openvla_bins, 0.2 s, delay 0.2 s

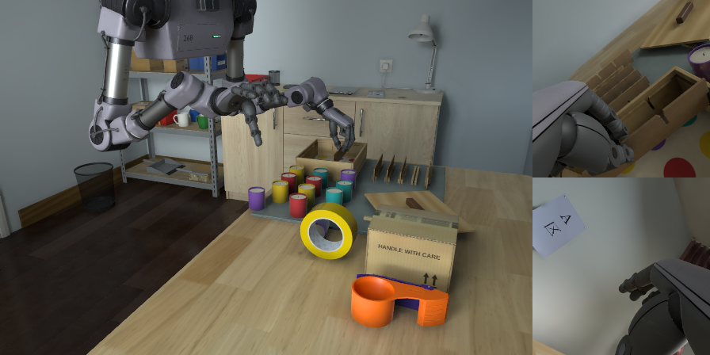R 4 -120 906, 50 73 -47, 38 -67 -63, 96, tips 15 -12 123, 26 105 124, 5 106 125, -16 106 122, -40 102 103. L 255 -101 1455, 7 95 30, -89 -8 46, 0, tips 15 -42 124, 21 -55 125, 5 -54 125, -12 -42 56, -28 -39 51. Base. Camera 496, -2 -94 -35

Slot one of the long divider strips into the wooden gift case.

128 128 128 128 128 128 255 128 128 128 128 128 128 128 128 128 128 128 128 128 128 128 128 129 128 128 128 128 0 128 128 128 128 128 128 128 128 128 128 128 128 128 128 128 128 128 128
